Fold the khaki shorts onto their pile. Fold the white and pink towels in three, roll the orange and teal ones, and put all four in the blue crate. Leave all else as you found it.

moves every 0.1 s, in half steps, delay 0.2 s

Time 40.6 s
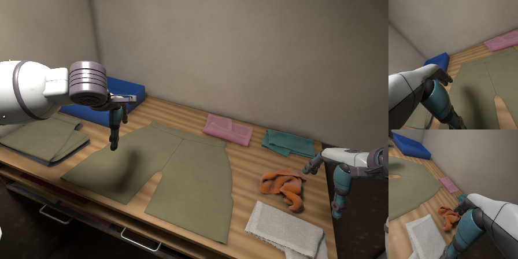C536 R596613352500600500494500600119t521486652i530630654m506630655e605635244 L448618405500600500505500400119t522514652i530370654m506370654e337584357

hold
B501502496
B502506487
B505512473
B508518459
B511524447
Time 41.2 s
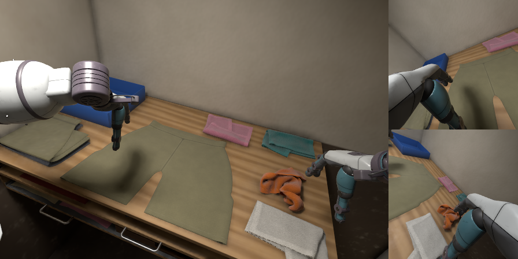C536 R597613349500600500496500600119t521486652i530630654m506630655e604635242 L451618405500600500503500400119t522514652i530370654m506370654e338584359

B513528438
B514531430
B515533425
B516534422
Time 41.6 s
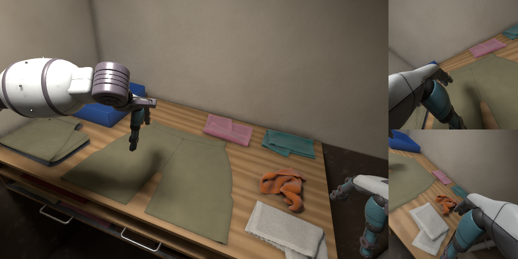C536 R603613330500600500510500600119t521486652i530630654m506630655e595635221 L465618405500600500490500401119t522514652i530370654m506370654e348584376

B516534423
B516533425
B515530431
B513527439
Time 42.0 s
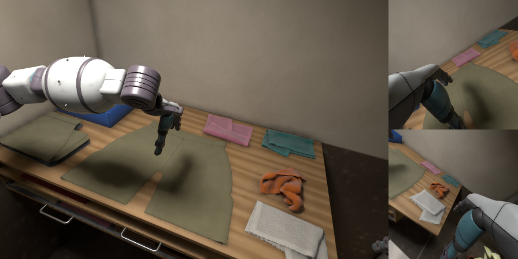C536 R606613293500600501534499594119t521486652i530630654m506630655e574635193 L492618400500600500465500406119t522514652i530370654m506370654e368584399

B510522449
B507517460
B505512474
B502506488
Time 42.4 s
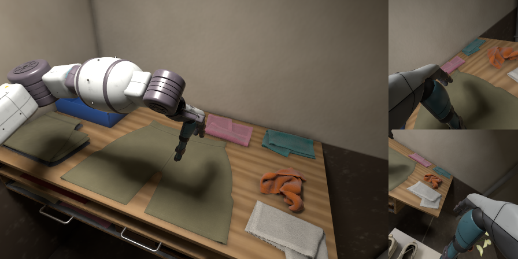C536 R603613271501600500548499587119t521486652i530630654m506630655e553635174 L507618395500600500451500413119t522514652i530370654m506370654e388584414

hold
hold
hold
hold
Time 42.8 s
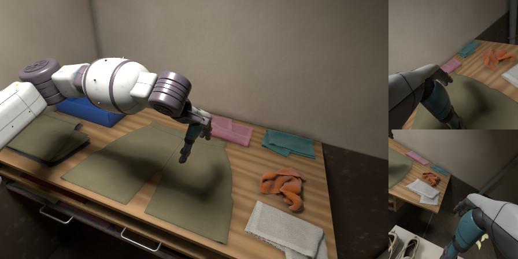C536 R602613264501600500553499585119t521486652i530630654m506630655e547635170 L512618392500600500447500415119t522514652i530370654m506370654e394584418

hold
hold
hold
hold
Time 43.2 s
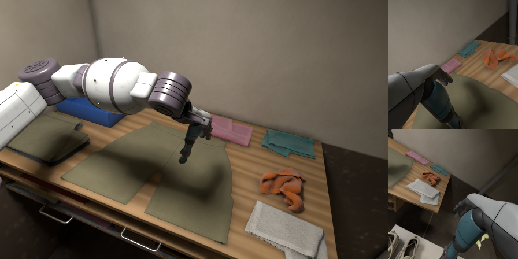C536 R602613263501600500553500585119t521486652i530630654m506630655e547635170 L512618392500600500447500415119t522514652i530370654m506370654e394584417

L494500509t500498501i500502501m500503500
L487500524t500494501i500506501m500506500
L476502546500498500500t500491501i500509501m500509500
L466502566500496500500t500490501i500510500m500511500
L457504582500496500500t500489500i500510500m500511500e436510511
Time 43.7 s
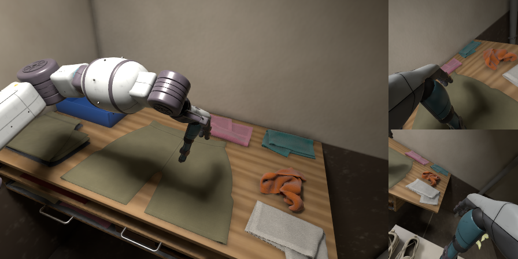C536 R602613263501600500553500585119t521486652i530630654m506630655e547635170 L511618393500600500447500415119t522512652i530372654m506371654e392584418

L451508591500496500500t499489500i500510500m500511500e429512511
L450510592500496500500t499489500i500510500m500511500e430514508
L450512592500496500500t500490500i500511500m500511500e433518506
L453514590500496500500t500491500i500504500m500502500e439518504
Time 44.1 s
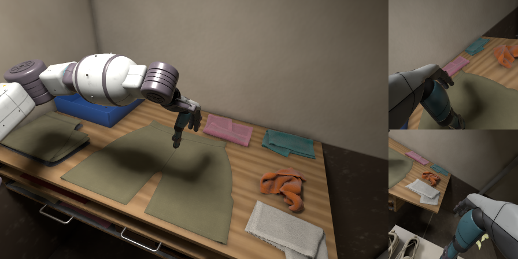C536 R602613263501600500553499585119t521486652i530630654m506630655e547635170 L503618410500600500449500414091t522498653i530386655m506386654e380587420

L455516588500494500500t500501500i500499500m500501500e445516502
L454520587t500501500i500501500m500502500e444516500
L454518584502496499500t500497500i500503500m500502500e446516499
L455520581502494499500t501482499i500512500m500506500e454514498
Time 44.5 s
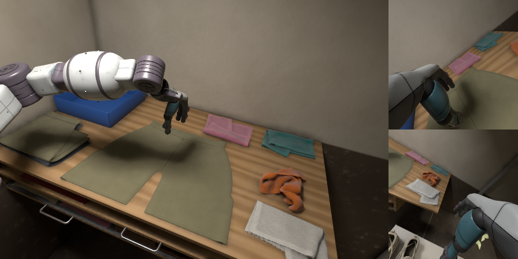C536 R602613263501600500553500585119t521486652i530630654m506630655e547635170 L492622429500600500452499412074t521488653i530394655m506393654e367591421

L456524580500494500500t500499500i500501500m500502500
L458522579t500502500i500499500m500501500
L458528576500496500500
L459530573502494499500t500503500
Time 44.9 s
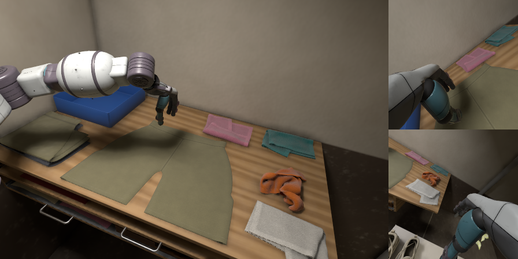C536 R602613263501600500553499585119t521486652i530630654m506630655e547635170 L483625446500600500455500411059t522479653i530401655m506398654e357594420

L459534573502494499500e468512496
L459544571502494499500
L461552569
L461566567501494502500
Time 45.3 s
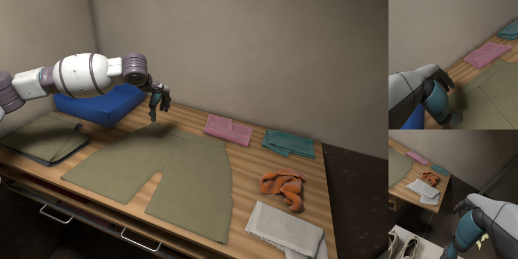C536 R602613263501600500553500585119t521486652i530630654m506630655e547635170 L475631460500600499458500409069t521487653i530397655m506397654e350598420

L463570565
L467568558502494499500
L472558547e486520498
L480542531502496499500
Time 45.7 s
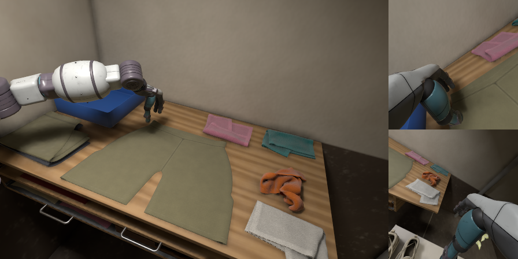C536 R602613263501600500553500585119t521486652i530630654m506630655e547635170 L466645476499600500461499408069t521487653i530397655m506397654e345604419

L488526521
L496512508
hold
hold
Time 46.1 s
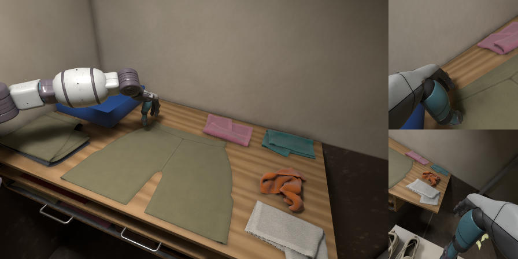C536 R602613263501600500553500585119t521486652i530630654m506630655e547635170 L461654484500600500464500407069t521487653i530397655m506397654e343607418

L500500500
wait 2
R500500503
R499502506
R499504508
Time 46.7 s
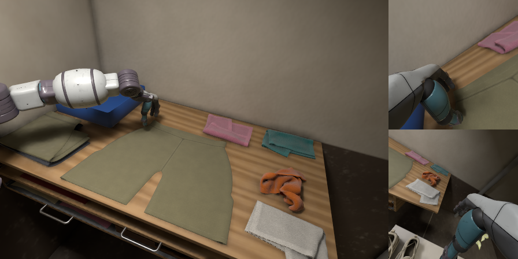C536 R602613263501600500553500585119t521486652i530630654m506630655e547635170 L461655484500600500464500407069t521487653i530397655m506397654e343608418

R498504511
R498504514501498502500e506506508
R497506517e508512514
R497506520e508506511
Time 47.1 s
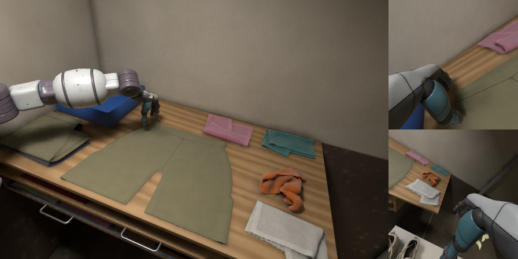C536 R602614265501600500553500585119t521486652i530630654m506630655e547635170 L461655484500600500464500407069t521487653i530397655m506397654e343608418

R493506522500498500500e507504510
R493508525501498502500e507506510
R492508527503498500500e508508514
R494508529503496500500e508504511
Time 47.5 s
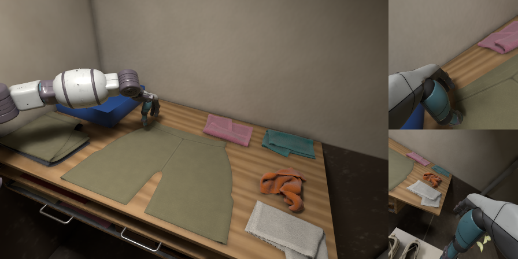C536 R601615269500600500551500586119t521486652i530630654m506630655e549636172 L461655484500600500464500407069t521487653i530397655m506397654e343608418

R491508533e510506515
R491508536501498502500e513506518
R489508537501496502500e513506518
R488508538503496500500e511506519
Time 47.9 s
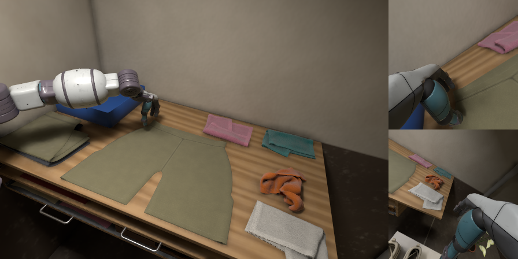C536 R599617275499600502550499587119t521486652i530630654m506630655e551637175 L461655484500600500464500407069t521487653i530397655m506397654e343608418

R484510540503496500500e512508521
R484508543503496500500e513504522
R484508543501496502500e516506526
R484506546503496500500e515502524
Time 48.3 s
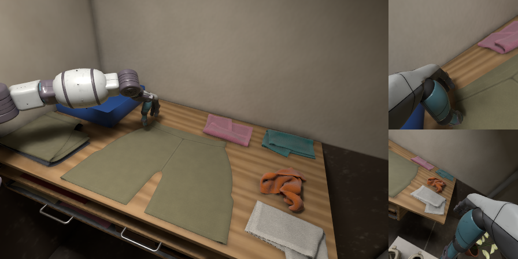C536 R597618282499600503548498588119t521486652i530630654m506630655e554638179 L461655484500600500464500407069t521487653i530397655m506397654e343607418

R482508547503496500500e515506524
R479508547503496500500e515504524
R478508545501496502500e515504524
R478506545502496503500e515506528
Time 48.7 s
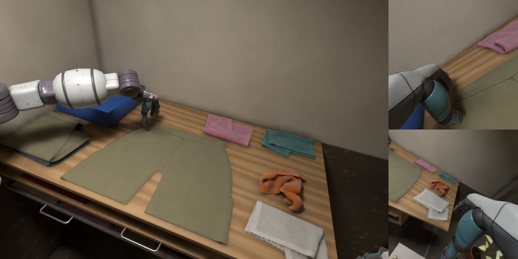C536 R593620292498600504545498589119t521486652i530630654m506630655e557638184 L461655484500600500464500407069t521487653i530397655m506397654e343607418

R476506546504496502500e514506527
R476508546504496502500e513506525
R476508546502498503500e514504527
R475506545502498503500e515506531
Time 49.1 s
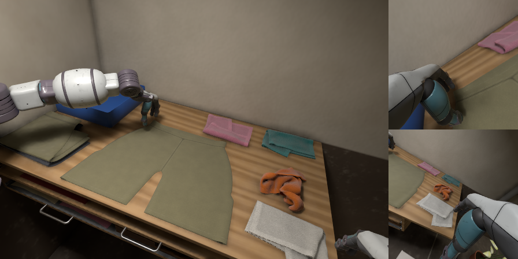C536 R588621303496600505542497591119t521486652i530630654m506630655e560639190 L461655484500600500464500407069t521487653i530397655m506397654e343608418

R474506546502498503500e514506530
R474506546502496503500e514506534
R472504547503496505500e513506532
R471504545e513506532
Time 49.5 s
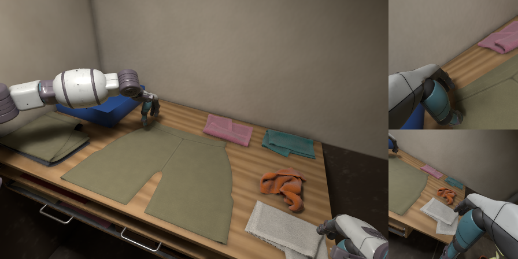C536 R582623312494600506541497591119t521486652i530630654m506630655e563639196 L461655484500600500464500407069t521487653i530397655m506397654e343608418

R468502545502498503500e514502534
R468502545502496503500e514502534
R468500545e514498534
R468500545502498503500e513496532
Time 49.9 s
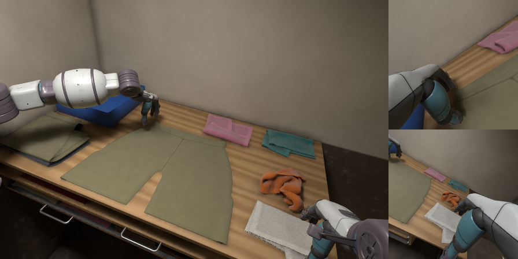C536 R576623322492599507539497592119t521486652i530630654m506630655e567639203 L461655484500600500464500407069t521487653i530397655m506397654e343608418

R467498543502498503500
R466498541
R464498540501496502500e513492532
R466498539e514486530
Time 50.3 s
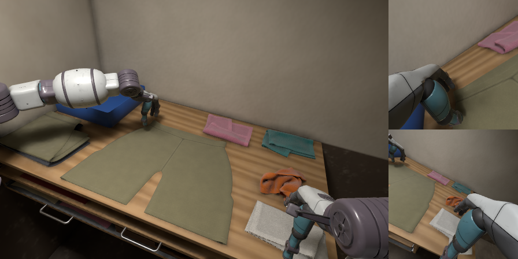C536 R569623331490599507537497593119t521486652i530630654m506630655e570637210 L461655484500600500464500407069t521487653i530397655m506397654e343607418

R468498538e512484528
R467498536500498500500e512484528
R465496534e512480528
R466498531500498500500e511480526
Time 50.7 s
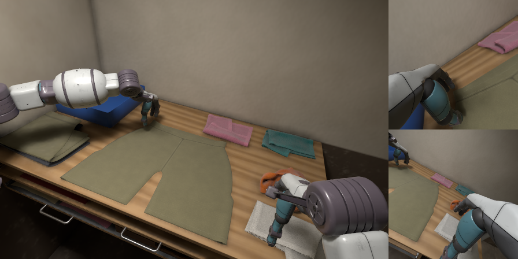C536 R562623340489599507535498593119t521486652i530630654m506630655e573634217 L461655484500600500464500407069t521487653i530397655m506397654e343608418

R468498530502498499500e509480523
R469496529502498499500e509476520
R470496526499498498500e511474522
R470498524e509474520
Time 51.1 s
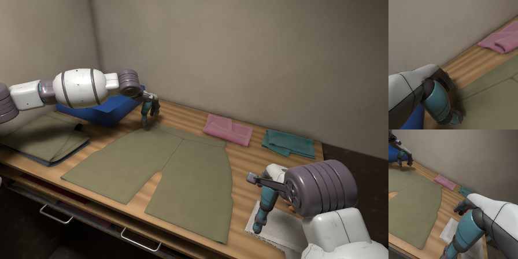C536 R555623346489599506534498594119t521486652i530630654m506630655e575630224 L461655484500600500464500407069t521487653i530397655m506397654e343607418

R472498522499498498500e508476519
R473498521e508474519
R475498520499500498500e509474516
R476498517499500498500e508474514
